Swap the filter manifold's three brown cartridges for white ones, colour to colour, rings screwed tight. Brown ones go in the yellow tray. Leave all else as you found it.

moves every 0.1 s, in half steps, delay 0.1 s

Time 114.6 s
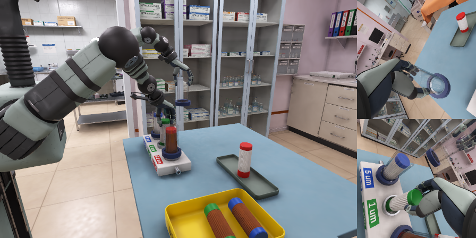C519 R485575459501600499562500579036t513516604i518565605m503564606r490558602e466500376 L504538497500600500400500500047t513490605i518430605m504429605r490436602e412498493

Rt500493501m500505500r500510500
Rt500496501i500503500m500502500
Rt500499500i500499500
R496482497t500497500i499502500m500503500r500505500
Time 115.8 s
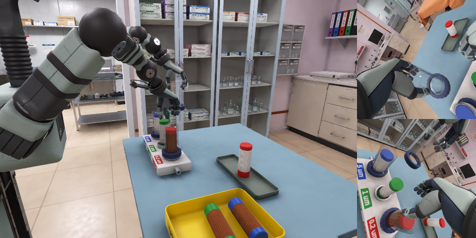C519 R491561440501600499571500571053t513506605i517572605m503572606r490573602e463493355 L495540478500600501400500499047t513490605i518430605m504429605r490436602e404494496

R531492397500524500500 L454508413
R531492397500526500500 L460506426
R529492398501526502500 L469504444
R529492398501524502500 L482500467
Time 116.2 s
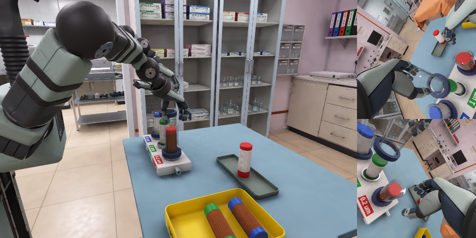C519 R498559418501600500582500557053t513506605i517572605m503572606r490573602e460495338 L486542461500600500400500499047t513490605i518430605m504429605r490436602e403491494

R529494398500524500500e489524430
R530494400500522500500 L497498499
R529494402498518501500
R524492415498514501500
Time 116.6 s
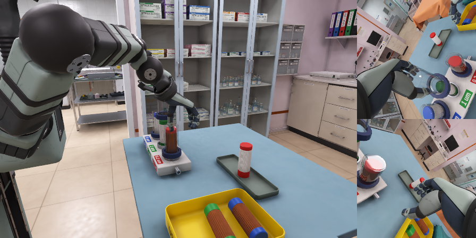C519 R504558397500600501591500542053t513506605i517572605m503572606r490573602e457500323 L485542458499600500400499499047t513490605i518430605m504429605r490436602e403491493

R517494434499510498500
R509496463499506498500
R502498486
hold
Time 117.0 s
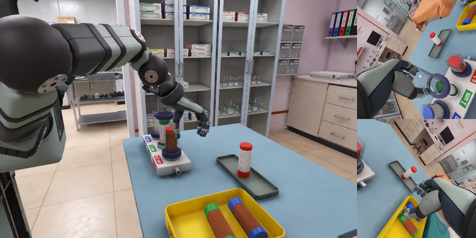C519 R508558384500600500593500536053t513506605i517572605m503572606r490573602e454504317 L485542458499600500400499499047t513490605i518430605m504429605r490436602e403491493

hold
hold
hold
hold
R496498502
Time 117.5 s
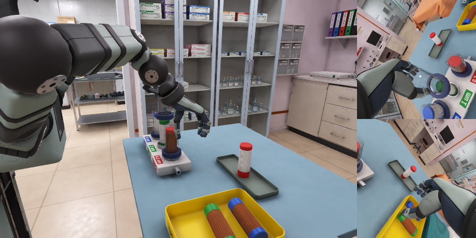C519 R508558384500600500593500536053t513506605i517572605m503572606r490573602e454503317 L485542458499600500400499499047t513490605i518430605m504429605r490436602e403491493

R495496504 L496498502
hold
hold
L496496502
hold
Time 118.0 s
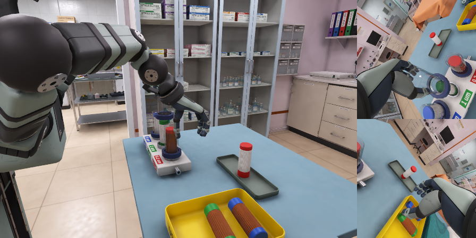C519 R508557385500600500593500536053t513506605i517572605m503572606r490573602e454503317 L485542458499600500400499499047t513490605i518430605m504429605r490436602e403491493

hold
L493506499
L490516498
L492524497e511514510
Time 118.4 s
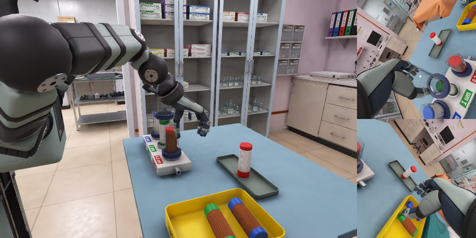C519 R508557385500600500593500536053t513506605i517572605m503572606r490573602e454503317 L484543458499600500400499499047t513490605i518430605m504429605r490436602e402491494

L495528498
R496500502 L497518499
L498506501
hold
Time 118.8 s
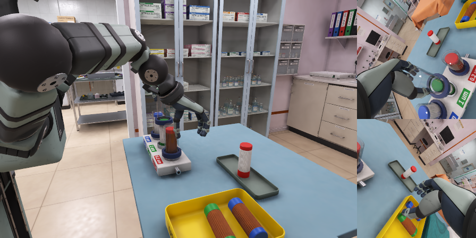C519 R508558385500600500593500536053t513506605i517572605m503572606r490573602e454503317 L484548458499600500400499499047t513490605i518430605m504429605r490436602e404493496

hold
L496522500
L496546500
L496566502
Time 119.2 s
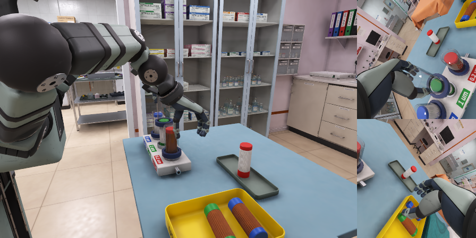C519 R508558385500600500593500536053t513506605i517572605m503572606r490573602e454503317 L484553458499600501400499499047t513490605i518430605m504429605r490436602e405495497

L496570502500500500500
L496568500
L496558500
L496544500
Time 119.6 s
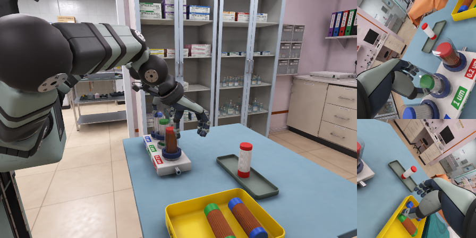C519 R508558385500600500593500536053t513506605i517572605m503572606r490573602e454503317 L484567458499600501400499499047t513490605i518430605m504429605r490436602e409500499

L496532500
L497524499
L498522501t500478496i500513499m500509499e512518506
L498512501t500492499i500505500m500503500
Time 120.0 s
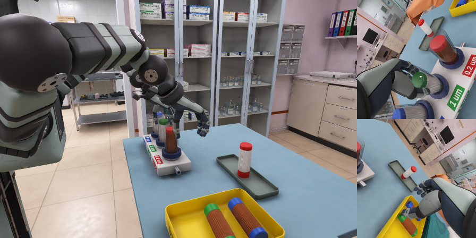C519 R508558385500600500593500536053t513506605i517572605m503572606r490573602e454503317 L484573458499600501400499499048t513490605i518429605m504429605r490436602e411503500

Lt500501500i500499500m500499500r500499500
L496500500
Li500499500m500499500r500498500
Lt501500500i500499500m500499500
